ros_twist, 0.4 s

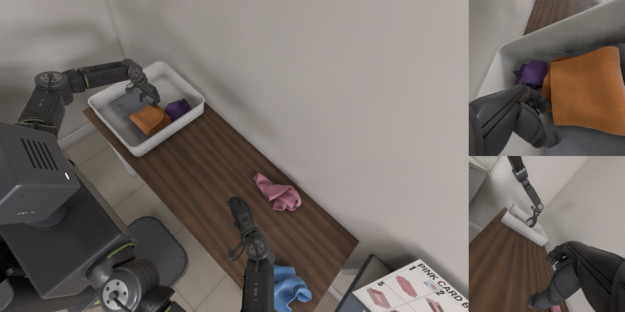R 404 -233 990, 16 34 -93, 40 84 37, 64, tips 13 1 104, 17 78 105, 4 78 105, -10 78 102, -23 78 90. L 516 449 854, -24 24 -94, -67 66 34, 42, tips 12 -12 104, 18 -67 106, 3 -67 105, -11 -68 102, -23 -69 92. Base. Camera 188 -304 1828, 40 24 -89, 70 -70 13

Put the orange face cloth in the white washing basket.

right_twist: {linear: {x: 0.000, y: 0.000, z: 0.000}, angular: {x: 0.00, y: 0.00, z: 0.00}}
right_gripper: {position: 0.065}
right_thumb: {thumb_x: 0.000, thumb_y: 0.000, thumb_z: 0.000}
right_index: {index_x: 0.000, index_y: 0.000, index_z: 0.000}
right_middle: {middle_x: 0.000, middle_y: 0.000, middle_z: 0.000}
right_ring: {ring_x: 0.000, ring_y: 0.000, ring_z: 0.000}
right_little: {little_x: 0.000, little_y: 0.000, little_z: 0.000}
left_twist: {linear: {x: 0.000, y: -0.011, z: 0.052}, angular: {x: -0.08, y: -0.06, z: -0.10}}
left_gripper: {position: 0.041}
left_thumb: {thumb_x: 0.000, thumb_y: 0.000, thumb_z: 0.000}
left_index: {index_x: -0.002, index_y: -0.002, index_z: -0.003}
left_middle: {middle_x: 0.000, middle_y: 0.000, middle_z: 0.000}
left_ring: {ring_x: 0.000, ring_y: 0.003, ring_z: 0.000}
left_little: {little_x: 0.000, little_y: 0.003, little_z: 0.000}
cmd_vel: {linear: {x: 0.000, y: 0.000}, angular: {z: 0.000}}
